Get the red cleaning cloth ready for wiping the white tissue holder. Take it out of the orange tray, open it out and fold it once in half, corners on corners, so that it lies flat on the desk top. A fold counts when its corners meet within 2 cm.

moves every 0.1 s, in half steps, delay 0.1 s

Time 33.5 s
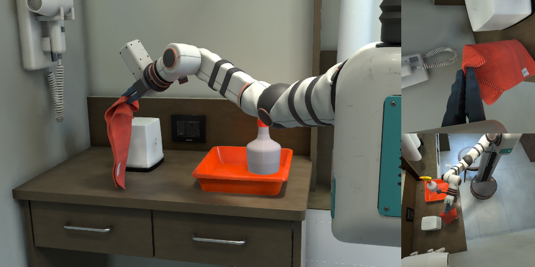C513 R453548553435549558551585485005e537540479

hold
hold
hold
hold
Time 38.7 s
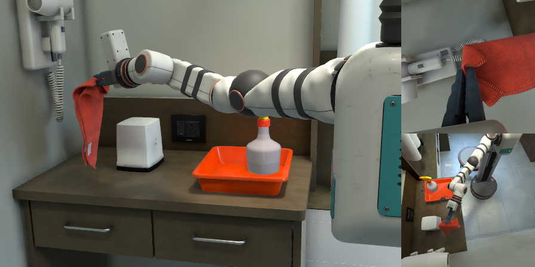C513 R435536556431521569521597492005e523533474

hold
hold
hold
hold
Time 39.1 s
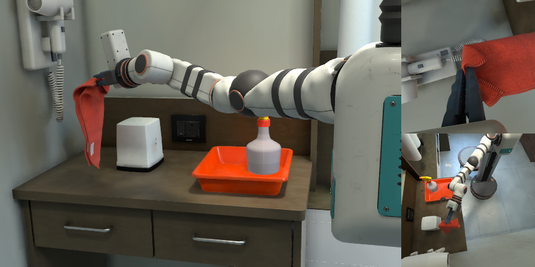C513 R435536556431521569521597492005e523533474

hold
hold
hold
hold
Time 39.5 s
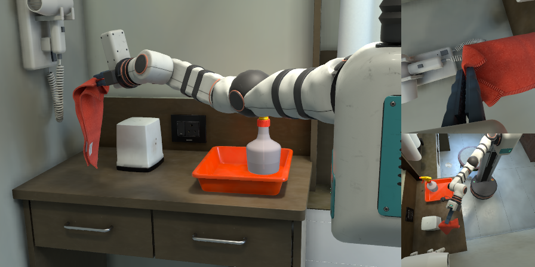C513 R435536556431521569521597492005e523533474

hold
hold
hold
hold
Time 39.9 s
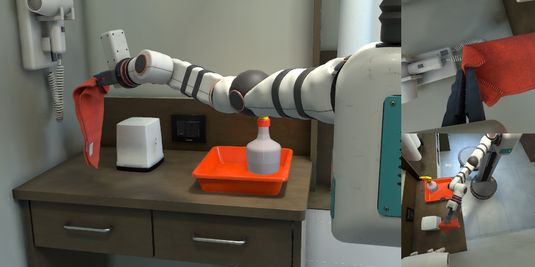C513 R435536556431521569521597492005e523533474

hold
hold
hold
hold
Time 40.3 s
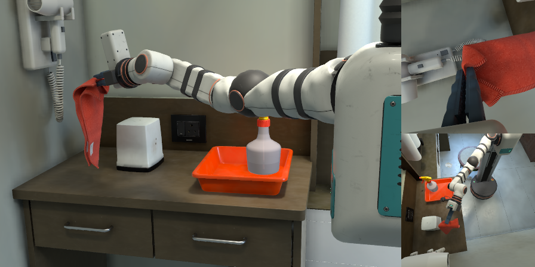C513 R435536556431521569521597492005e523533474

hold
hold
hold
hold
